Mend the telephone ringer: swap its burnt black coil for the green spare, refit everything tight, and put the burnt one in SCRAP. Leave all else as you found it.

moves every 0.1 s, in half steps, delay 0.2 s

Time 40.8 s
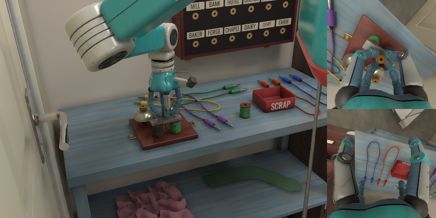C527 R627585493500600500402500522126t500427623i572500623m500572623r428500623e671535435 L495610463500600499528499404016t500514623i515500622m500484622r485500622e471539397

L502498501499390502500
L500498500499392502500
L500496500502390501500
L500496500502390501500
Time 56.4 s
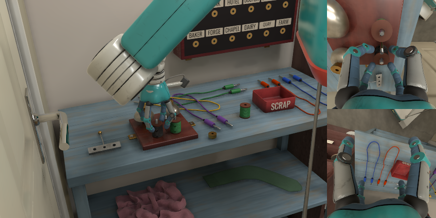C527 R627585493500600500402500522126t500427623i572500623m500572623r428500623e671535435 L488617461500600500590500456044t500529623i528500623m500472623r471500623e480550390

L498500499t500495500i495500500m500505500r506500500
Lt500495500i495500500m500505500r506500500
Li495500500m500505500r506500500
Lt500501500i499500500m500503500r501500500
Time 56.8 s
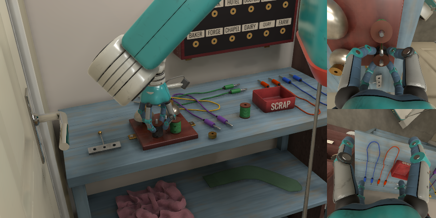C527 R627585493500600500402500522126t500427623i572500623m500572623r428500623e671535435 L489618461500600500590500456033t500523623i523500623m500477623r478500623e480551390

Lt500492497i488500495m500512495r513500494
Lt500485492i477500488m500522488r523500487
L500486500t500479489i470500482m500528483r530500481
L500466500
L501442498t500487494i480500489m500519490r521500489
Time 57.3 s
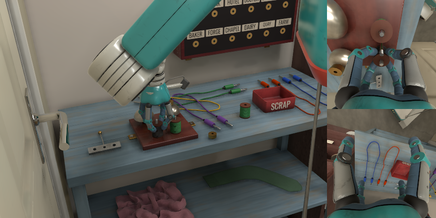C527 R627585493500600500402500522126t500427623i572500623m500572623r428500623e671535435 L489617461500600500590500456026t500520623i520500623m500480623r481500623e480551390

L501422498
L517420507t500485492i477500487m500522488r523500487
L544430521500502500500t500483491i474500485m500524486r526500485
L570454536t500481490i472500483m500527484r528500483
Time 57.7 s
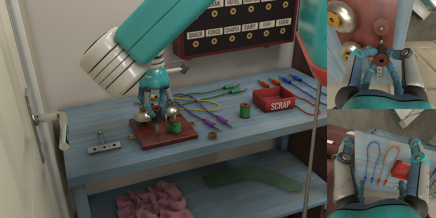C527 R627585493500600500402500522126t500427623i572500623m500572623r428500623e671535435 L489604461499600500590501456026t500520623i520500623m500480623r481500623e477547390

L588480546500504500500
L596494547
L599496546500502500500
L598496548500502500500e543520578
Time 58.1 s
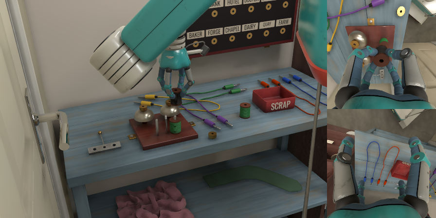C527 R627585493500600500402500522126t500427623i572500623m500572623r428500623e671535435 L505597470500600500589500454026t500520623i520500623m500481623r481500623e479549400

L598496548500504500500e535504583
L598498548e544506581
L598498548501502498500e560514575
L599496546501504498500
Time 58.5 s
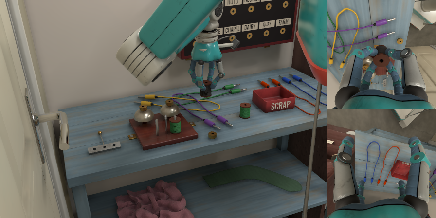C527 R627585493500600500402500522126t500427623i572500623m500572623r428500623e671535435 L527597480499600500588501452026t500520623i520500623m500481623r481500623e488553417

L599496546
L598496548500502500500
L598496548500502500500
L598498545501504498500
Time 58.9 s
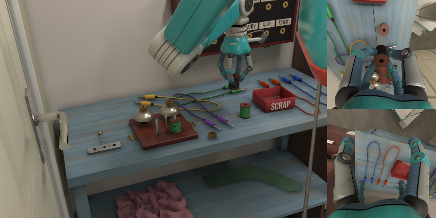C527 R627585493500600500402500522126t500427623i572500623m500572623r428500623e671535435 L550597491500600500587500450026t500520623i520500623m500481623r481500623e503556433

L598502545
L591508543500502500500
L580516538500502500500
L560524529503504499500
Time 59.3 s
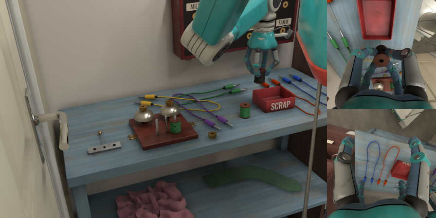C527 R627585493500600500402500522126t500427623i572500623m500572623r428500623e671535435 L571598502500600500586500449026t500520623i520500623m500481623r481500623e522555446

L535528517
L515522506501502498500
hold
hold
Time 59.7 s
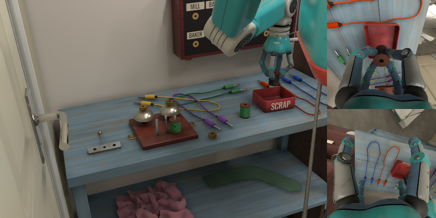C527 R627585493500600500402500522126t500427623i572500623m500572623r428500623e671535435 L583604508500600500585500447026t500520623i520500623m500481623r481500623e536552452

hold
hold
hold
L504518501
L509540501
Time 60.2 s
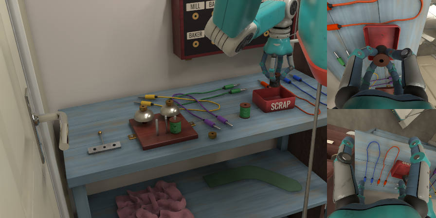C527 R627585493500600500402500522126t500427623i572500623m500572623r428500623e671535435 L583605508500600500584500446026t500520623i520500623m500481623r481500623e536552452

L507548500
L503546499
L499538497
L499528497
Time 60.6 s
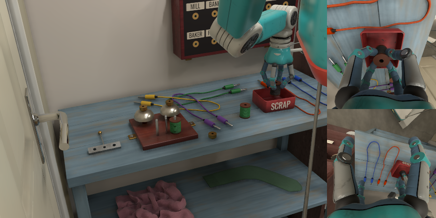C527 R627585493500600500402500522126t500427623i572500623m500572623r428500623e671535435 L584614508500600500584500446026t500520623i520500623m500481623r481500623e539552451

L499518497
L501510498t500486493i478501489m500521489r522501489
L501504498t500495498i492500497m500508497r508500497
L501500498t500501500i501500500m500499500r499500500
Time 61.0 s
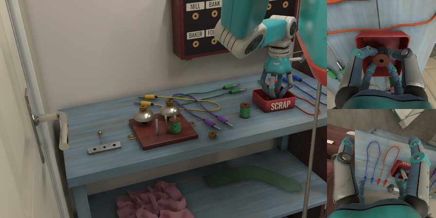C527 R627585493500600500402500522126t500427623i572500623m500572623r428500623e671535435 L584620508500600500584500446026t500520623i520500623m500481623r481500623e542553451

Lt500502500i502500500m500498500r498500500
L498500499t500503500i503500500m500497500r497500500
Lt500504500i504500500m500496500r496500500
L499498497t500507500i507500500m500493500r492500500
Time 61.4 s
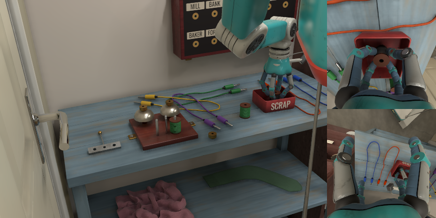C527 R627585493500600500402500522126t500427623i572500623m500572623r428500623e671535435 L585621508500600500584500446030t500522623i522500623m500478623r479500623e542553451

Lt500505500r494500500
Li504500500m500496500
L498494499
L498476499
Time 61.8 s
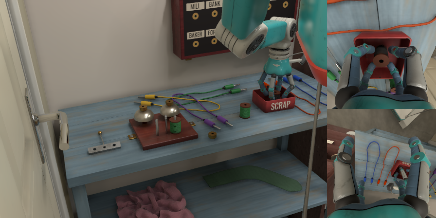C527 R627585493500600500402500522126t500427623i572500623m500572623r428500623e671535435 L584621508500600500584500446042t500528623i528500623m500472623r472500623e542553451

L493458495e478496504
L474452482500498500500e454506493
L449456465500496500500
L426472452500496500500
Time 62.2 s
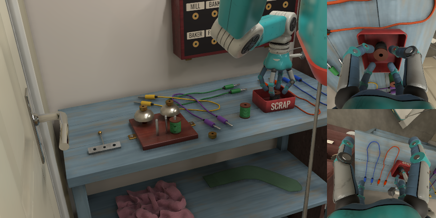C527 R627585493500600500402500522126t500427623i572500623m500572623r428500623e671535435 L583615507500600500584500446043t500528623i529500623m500472623r471500623e540553451

L416488445
L420496447499496502500
L430500454
L446504465500496500500
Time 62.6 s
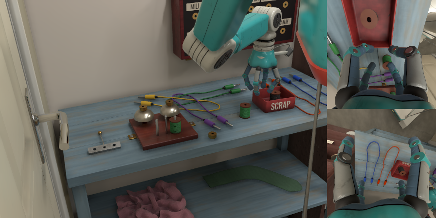C527 R627585493500600500402500522126t500427623i572500623m500572623r428500623e671535435 L567611497500600500586500449043t500528623i529500623m500472623r471500623e523558442

L464506475
L480502486
hold
hold
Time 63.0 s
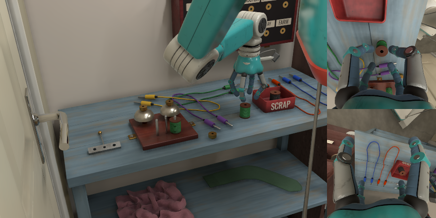C527 R627585493500600500402500522126t500427623i572500623m500572623r428500623e671535435 L556612490500600500587500451043t500528623i529500623m500472623r471500623e512560434

L501498498
L501500498
L501514498
L503526499
L503530499
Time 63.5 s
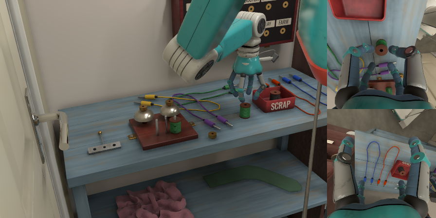C527 R627585493500600500402500522126t500427623i572500623m500572623r428500623e671535435 L556612490500600500587500451043t500528623i529500623m500472623r471500623e511560433

L500528500
L498522499
L499514497t500496500i495500500m500504500r505500500
L501508498i494500500m500505500r506500500
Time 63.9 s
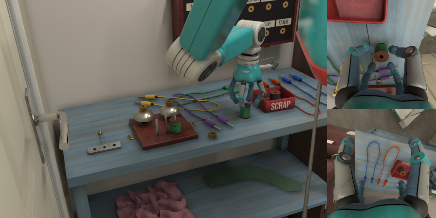C527 R627585493500600500402500522126t500427623i572500623m500572623r428500623e671535435 L557619490500600500587500451043t500528623i529500623m500472623r471500623e513561432

L501502498t500496500
Lt500496500i494500500m500505500r506500500
Lt500496500i494500500m500505500r506500500
Lt500496500i494500500m500505500r506500500
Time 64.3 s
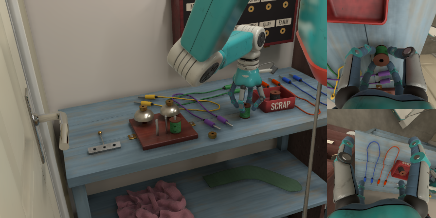C527 R627585493500600500402500522126t500427623i572500623m500572623r428500623e671535435 L557621490500600500587500451036t500525623i524500623m500475623r476500624e514562432

Lt500496500i499500499m500501500r501500499
Lt500499500i497500499m500502499r503500499
Lt500493497i486500494m500513495r514500494
L498496499t500486493i475500487m500524488r525500487
L498478499t500481489i469500481m500530482r531500481
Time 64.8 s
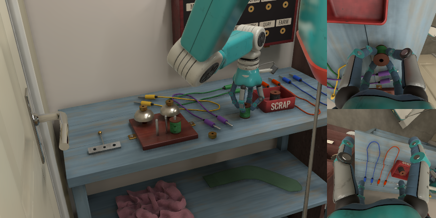C527 R627585493500600500402500522126t500427623i572500623m500572623r428500623e671535435 L557621490500600500587500451030t500521623i522500624m500478624r478500624e514562432

L498454499e484490509
L493428495500498500500m500528483
L482414490i471500482
L462414481
